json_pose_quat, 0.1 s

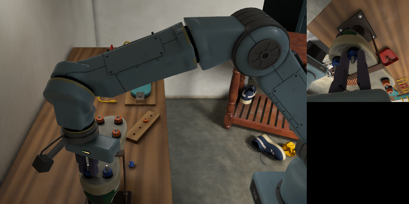R 632 103 206, 0 0 -100, 93 -37 0, 15. Camera 491 570 681, 0 -83 -55, -100 0 1
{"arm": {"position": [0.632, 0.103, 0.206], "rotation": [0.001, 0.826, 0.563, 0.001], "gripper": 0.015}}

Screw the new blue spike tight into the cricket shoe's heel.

{"arm": {"position": [0.630, 0.100, 0.206], "rotation": [0.004, 0.935, 0.354, 0.003], "gripper": 0.000}}
